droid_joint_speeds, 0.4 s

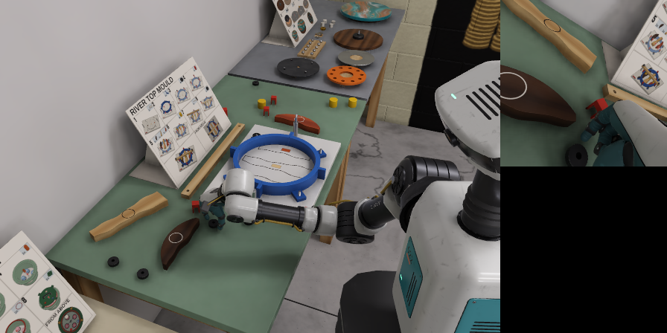R joints 10 31 95 6 -77 45, 472 -472 20, -1 0 -100, 74 -68 -1, 26, tips 15 18 124, 15 76 125, 6 44 75, -10 40 66, -22 39 60. Torso joints 371. Base. Camera 303 477 970, 5 -79 -61, -100 -6 -1

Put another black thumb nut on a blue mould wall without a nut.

[0.00, -0.01, -0.02, -0.01, 0.02, 0.00, 0.74, 0.000, 0.007, 0.000, 0.000, -0.006, 0.000, 0.000, 0.000, 0.000, 0.000, 0.000, 0.000, 0.000, 0.000, 0.000, 0.000, 0.000, 0.000, 0.000]
